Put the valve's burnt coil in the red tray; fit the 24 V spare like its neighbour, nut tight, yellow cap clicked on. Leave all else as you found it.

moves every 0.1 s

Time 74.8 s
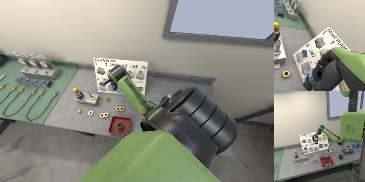C558 R462643355500600500451500587036t515522624i524572625m506573625r490542556e524633292 E457558

B500500578
B500500573
B500500566
B500500557
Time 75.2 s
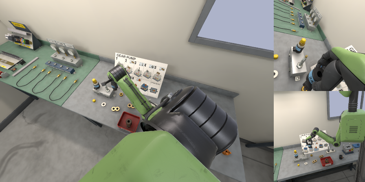C558 R462643355500600500451500587036t515522624i524572625m506573625r490542556e522633293 E457558

B500500547
R501499500 B500500536
B500500525
B500500512
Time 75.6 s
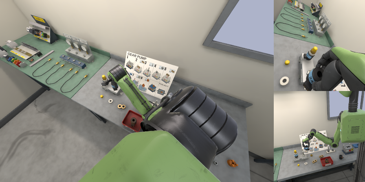C558 R462643355500600500451500587036t515522624i524572625m506573625r490542556e522633293 E457558

R501499499
hold
hold
R500499500
hold
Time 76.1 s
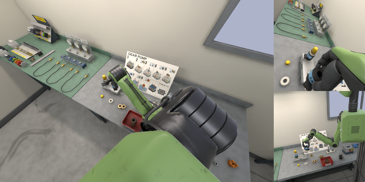C558 R462643355500600500451500587036t515522624i524572625m506573625r490542556e522633293 E457558

hold
R499493502500501500500
R498487507500502500500
R494486518500503500500
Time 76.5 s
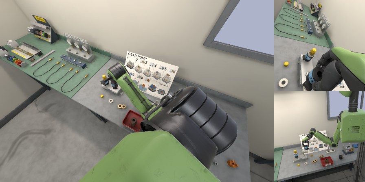C558 R462640357500600500452500588036t515522624i524572625m506573625r490542556e521632295 E457558

R490491529500504500500
R488500535500504500500
R488509535500503500500
R492514525500502500500i497487497m500487496r499501499
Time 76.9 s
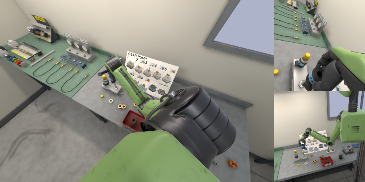C558 R457642370500600500457501590036t515522624i524572625m506573625r490542556e516628303 E457558

R496514514
R499509505
R500503501
hold
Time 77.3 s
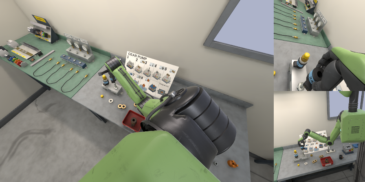C558 R456645373500600500457500590036t515522624i523572625m506573625r489543555e515627305 E457558

hold
R500507500
R499514500500499500500
R499516499
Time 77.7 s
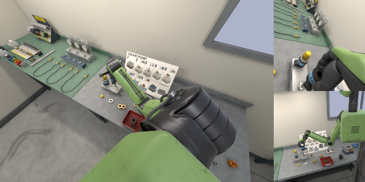C558 R456649373500600500457500590036t515522624i523572625m506573625r489543555e516628303 E457558

R499511499
R500510499
R500512499
R500519499500502502500
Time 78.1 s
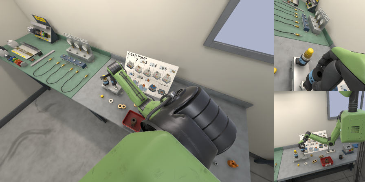C558 R456653373500600500456500590036t515522624i523572625m506573625r489543555e517629302 E457558

R501526500499505504500
R501526500497510508500
R502523500496514510500
R502520500496516513500
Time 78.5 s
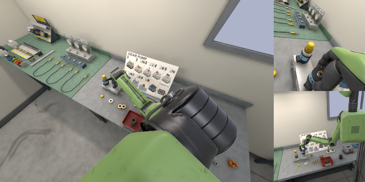C558 R456664373488599496471500596036t515521624i523572625m506573625r489543555e520630299 E457558

R503518499497517514500
R502514499497517515500
R503510499498516515500t501525493i499487497
R502506498499514515500
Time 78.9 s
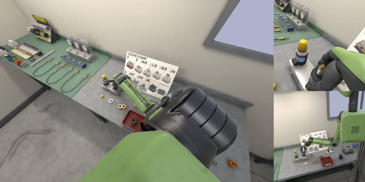C558 R456669373470595497491500600036t515521624i523572625m506573625r489543555e524632296 E457558

R502503498500511513500
R501501499500507508500
hold
hold
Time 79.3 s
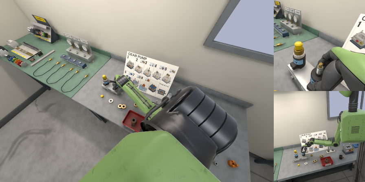C558 R457670373458591501501500600036t514521624i523572625m506573625r489543555e528633293 E457558

R500500499500500500500t501519496i499490498m500490498
Rt500507499i500497499m500497499
Rt500499500i500501500m500501500
R500498499t500498500i500502500m500502500
R500489499t500497500i500503500m500503500
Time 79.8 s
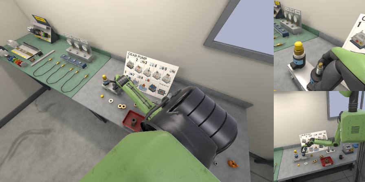C558 R457670373458591501501500600040t514519624i524574625m506575625r489543555e528633293 E457558

R500478499500501500500t500500499i500501500m500501500
R499465499500502501500t500497500i500503500m500503500
R498458498500502500500m500501500r500498504
R496462494500499498500t501497500m500501500r500499505
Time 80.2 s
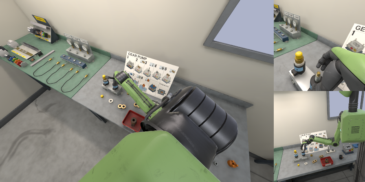C558 R457660372458591502503500600044t514517624i524576625m506577625r489543555e527632295 E457558

R493474487500495496500t501499500r501499505
R487489474500488494500r501499506
R482502463501480491500
R481520459502474488500r500499504
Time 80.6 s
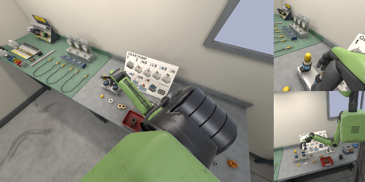C558 R452651363466594496488499599047t515516624i524577625m506577625r490541564e523633292 E457558

R482534461503471486500
R484545468505471485500
R487550477506471486500r500500501
R491554484507475488500
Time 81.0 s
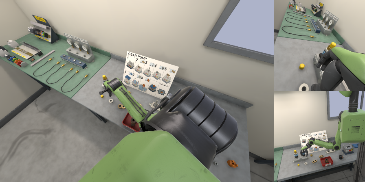C558 R447668350488599493450500586047t515516624i524577625m506577625r490540566e517635282 E457558

R494553489507479490500
R496544493505485493500
R498531496504491496500
R499516499502496498500
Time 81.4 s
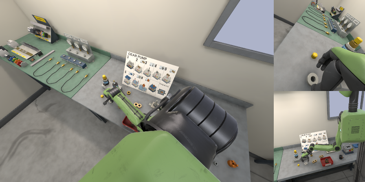C558 R446685347499600499432501573047t515516624i524577625m506577625r490540566e516636279 E457558

hold
hold
hold
R501505500t500503500i500498500m500499500
R501511500t501510499i500495499m500496499r500500498
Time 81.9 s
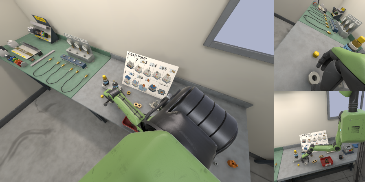C558 R446688347500600500431500572046t515516624i524577625m506577625r490540566e515636279 E457558

R501515500t500505500i500498500m500498500r500500499
R500513500t500498500i500501500m500500501r500500501
R500508500r500500501
hold
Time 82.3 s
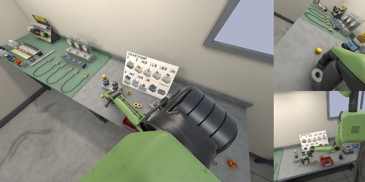C558 R446693347500600500431500572042t515519624i524576625m506576625r490540566e515635279 E457558

Rt500499500
hold
Rt500504500i500496500m500495499
R500501500t500505500
Ri500496500m500495500
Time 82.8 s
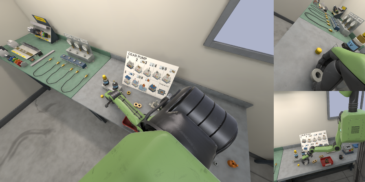C558 R446694347500600500431500572036t515521624i524573625m506572625r490540566e515635279 E457558

Rt500504500i500496500m500496500
Rt500503500i500496500m500496500
Rt500498500i500496500m500501500
Rt500502500i500499500m500499500
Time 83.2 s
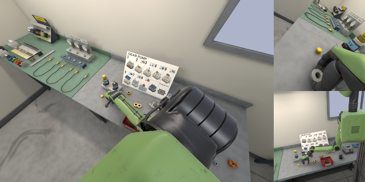C558 R446694347500600500431500572035t515520624i524569625m506570625r490540566e515635279 E457558

Rt501510498i499498499m500496498r500500498
R500499500t501515497i499496499m500494498r500500497
R500491500t501511498i499496499m500495499r500500497
R500480501t500511498i500495499m500494499r500500497
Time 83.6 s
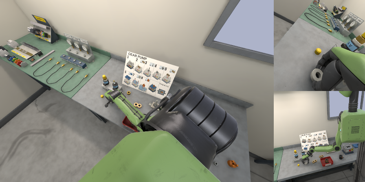C558 R446691347500600500431500572032t515523624i523570625m506570625r490540563e516635279 E457558

R501465503500501500500r500500497
R502455506500502500500m500494498r500500497
R504449511500504500500i499495499r500500497
R506449515500505500500t501512498i499494499m500493498r500501497
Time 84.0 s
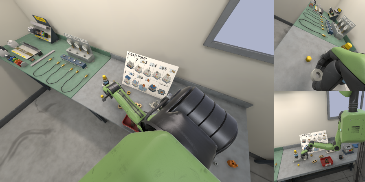C558 R447673350500600500433500575031t515523624i524570625m506570625r490541559e516635281 E457558

R508450521500507500500t501514497i499493499
R510453526500509500500t501515496m500492497r500501498
R512457531500512500500t501517496i499491498m500490497r500501498
R513462534500513500500
